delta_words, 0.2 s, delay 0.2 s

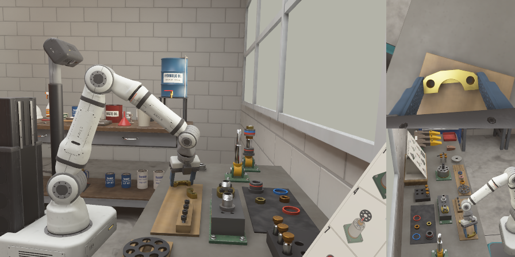R -38 372 1175, -12 91 40, 95 0 30, 72. Base. Camera 397, 0 13 99, 100 -2 0

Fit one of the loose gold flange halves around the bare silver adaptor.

R right 1 up 15 near 1 tipaway 0 close 11 B500500500
